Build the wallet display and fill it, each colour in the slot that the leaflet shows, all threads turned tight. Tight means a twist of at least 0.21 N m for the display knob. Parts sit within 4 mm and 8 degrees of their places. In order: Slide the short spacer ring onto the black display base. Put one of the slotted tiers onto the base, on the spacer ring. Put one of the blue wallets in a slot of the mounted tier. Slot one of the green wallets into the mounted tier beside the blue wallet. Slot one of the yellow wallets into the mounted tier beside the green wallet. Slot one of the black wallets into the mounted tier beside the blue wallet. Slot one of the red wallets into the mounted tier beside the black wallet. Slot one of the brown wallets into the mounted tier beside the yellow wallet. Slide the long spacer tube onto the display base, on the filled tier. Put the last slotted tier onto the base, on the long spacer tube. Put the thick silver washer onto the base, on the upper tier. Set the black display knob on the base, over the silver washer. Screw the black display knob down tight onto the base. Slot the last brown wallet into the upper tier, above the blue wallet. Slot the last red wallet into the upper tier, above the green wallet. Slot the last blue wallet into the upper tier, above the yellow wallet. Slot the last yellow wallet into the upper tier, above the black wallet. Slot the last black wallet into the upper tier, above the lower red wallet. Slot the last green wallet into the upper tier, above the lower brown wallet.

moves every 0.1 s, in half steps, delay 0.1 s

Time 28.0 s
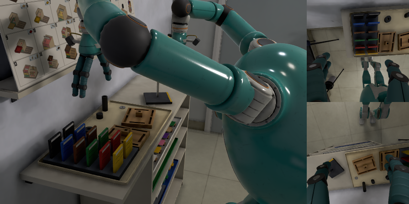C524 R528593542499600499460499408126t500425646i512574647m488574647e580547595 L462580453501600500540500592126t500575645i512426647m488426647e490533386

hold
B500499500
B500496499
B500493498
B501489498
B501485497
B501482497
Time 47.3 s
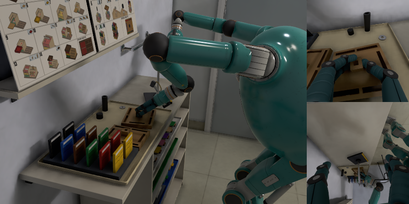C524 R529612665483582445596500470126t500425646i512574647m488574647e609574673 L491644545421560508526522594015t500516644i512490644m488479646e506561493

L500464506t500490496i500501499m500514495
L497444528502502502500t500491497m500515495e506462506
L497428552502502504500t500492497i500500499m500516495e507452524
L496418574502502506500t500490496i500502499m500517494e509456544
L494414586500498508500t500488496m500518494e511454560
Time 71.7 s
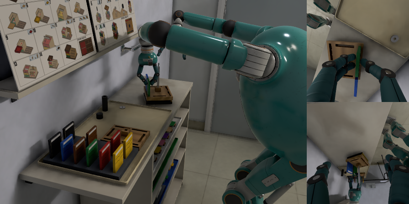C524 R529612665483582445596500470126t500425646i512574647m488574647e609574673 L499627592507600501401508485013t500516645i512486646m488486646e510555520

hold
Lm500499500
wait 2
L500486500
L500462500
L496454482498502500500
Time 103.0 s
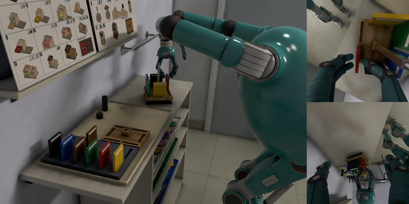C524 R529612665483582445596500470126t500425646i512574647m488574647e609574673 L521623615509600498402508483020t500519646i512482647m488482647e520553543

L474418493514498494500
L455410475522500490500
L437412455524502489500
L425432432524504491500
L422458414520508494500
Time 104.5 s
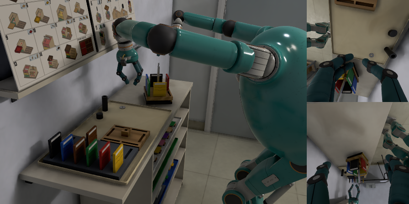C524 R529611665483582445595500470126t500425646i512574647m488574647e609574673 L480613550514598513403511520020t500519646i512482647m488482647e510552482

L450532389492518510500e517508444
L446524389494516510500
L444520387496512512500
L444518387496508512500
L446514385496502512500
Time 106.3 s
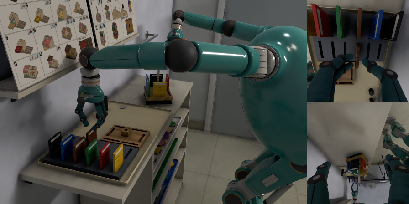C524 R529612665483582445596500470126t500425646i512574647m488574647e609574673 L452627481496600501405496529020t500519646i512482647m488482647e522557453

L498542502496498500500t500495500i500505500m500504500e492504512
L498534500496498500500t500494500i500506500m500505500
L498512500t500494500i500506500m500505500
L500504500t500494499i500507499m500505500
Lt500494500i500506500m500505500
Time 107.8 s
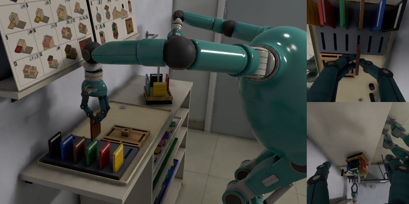C524 R529612665483582445596500470126t500425646i512574647m488574647e609574673 L455624490500600502404499527003t500510645i512490647m488490646e521555455

L566474603496492480500
L572482604492492480500e477490546
L578496600488492482500e475490551
L582504596486494484500e475494555
L584510594488496484500
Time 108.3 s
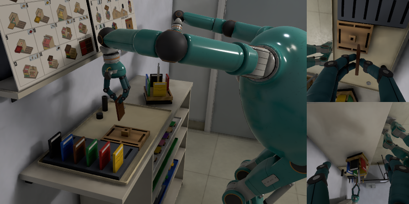C524 R529612665483582445596500470126t500425646i512574647m488574647e609574673 L474617518516599498403516520003t500510645i512490647m488490646e515553466

L586512592490498486500
L588506592494500488500
L588500592498502490500
L588490592500500492500e489488560
L586484594
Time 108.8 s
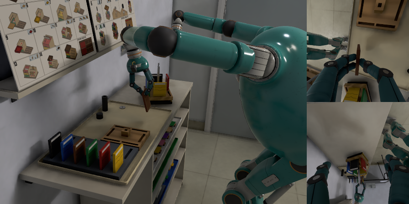C524 R529612665483582445596500470126t500425646i512574647m488574647e609574673 L498619543527596490406529517003t500510645i512490647m488490646e510553481

L580480598502496502500
L574480602504492506500
L566484605504486512500
L556492611504480518500
L540504617504472522500e516478596
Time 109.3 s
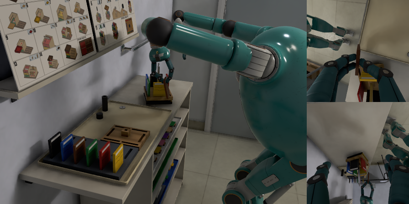C524 R529612665483582445596500470126t500425646i512574647m488574647e609574673 L518615570524597493404525511003t500510645i512490647m488490646e509549501

L526518613505468526500
L512530590505472524500
L503534562506480518500
L497522530504488510500
L498508508
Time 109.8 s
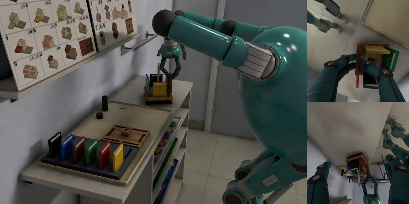C524 R529612665483582445596500470126t500425646i512574647m488574647e609574673 L524620597504600499401504488003t500510645i512490647m488490646e513547525

L498502500502500500500
hold
hold
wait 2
L500506498498498500500
L500510498494496500500
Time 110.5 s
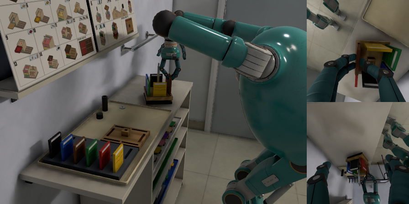C524 R529612665483582445596500470126t500425646i512574647m488574647e609574673 L524621598503600500401503486003t500510645i512490647m488490646e513547526

L498510500
L498508500
L500510500
L502514500
L502516500t500486494
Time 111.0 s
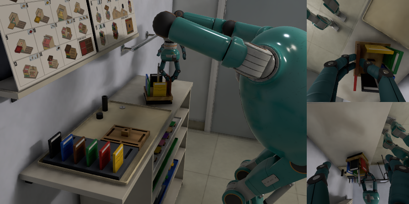C524 R529612665483582445596500470126t500425646i512574647m488574647e609574673 L523624597503600498401503484003t500510645i512490647m488490646e514548527

L500516500
L500510500
L500504500
hold
hold
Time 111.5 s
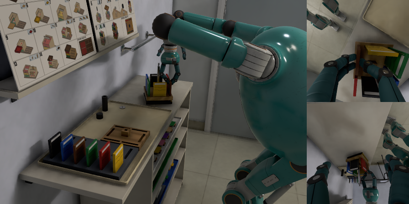C524 R529612665483582445596500470126t500425646i512574647m488574647e609574673 L524627597503600498401503484003t500510645i512490647m488490646e513550527

Lt500490495i500510496m500508497
Lt500496499i500503499m500503499
Lt500501500i500499500m500499500
Lt500502500i500498500m500498500
Lt500503500i500497500m500497500
Lt500504500i500496500m500496500
Lt500507500i500494500m500495500
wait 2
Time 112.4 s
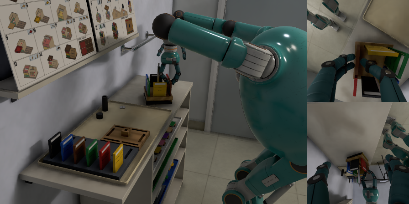C524 R529612665483582445596500470126t500425646i512574647m488574647e609574673 L524627597503600498401503484014t500516646i512485647m488484647e513550527

Lt500501500
hold
hold
L500496500
L500474500
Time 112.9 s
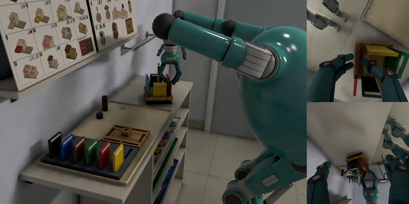C524 R529612665483582445596500470126t500425646i512574647m488574647e609574673 L524627597503600498401503484020t500519646i512482647m488482647e513550527

L498454500500502500500t500504500i500496500m500496500
L490458494498508504500t500508500i500492500m500492500
L478472486494518506500
L458482479492532510500
L443492473492542514500
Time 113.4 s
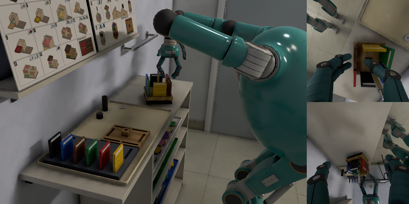C524 R529612665483582445596500470126t500425646i512574647m488574647e609574673 L521618596501600496400500491033t500525646i512476647m488476647e514546526

L431496471490548514500
L425498470490552514500
L423500470490552514500
L423502470492552512500
L423504470492554512500e493500470
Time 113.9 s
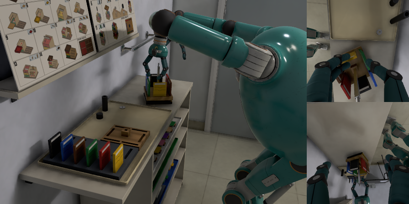C524 R529612665483582445596500470126t500425646i512574647m488574647e609574673 L502617588485598490407490536036t500527646i512474647m488474647e512546521

L425510468492554512500
L429514471490554510500
L431518471490554508500
L431522469490552510500
L433524469490552512500
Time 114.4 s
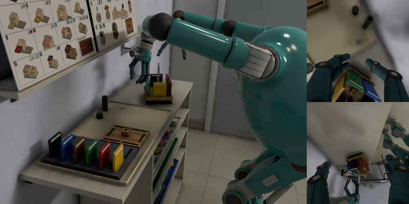C524 R529612665483582445595500470126t500425646i512574647m488574647e609574673 L482620580473596493438488577036t500527646i512474647m488474647e510548512

L435526469490552512500
L433524471490552512500
L429524471488550514500
L427524470486548516500e497512476
L437524475488538516500e496510486
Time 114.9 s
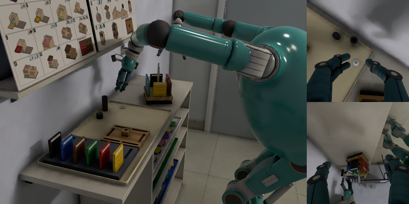C524 R529612665483582445595500470126t500425646i512574647m488574647e609574673 L465626572462593499478492597036t500527646i512474647m488474647e508553503

L450520481492526512500
L472512491496514508500
L490502498
hold
L502500500
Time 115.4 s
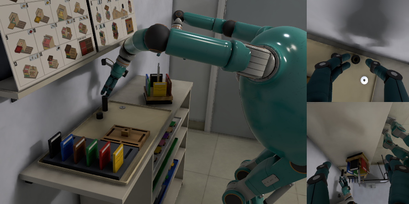C524 R529612665483582445596500470126t500425646i512574647m488574647e609574673 L452631567453588502504500600036t500527646i512474647m488474647e507555501

hold
hold
hold
L498514498
L494528494
L494536494
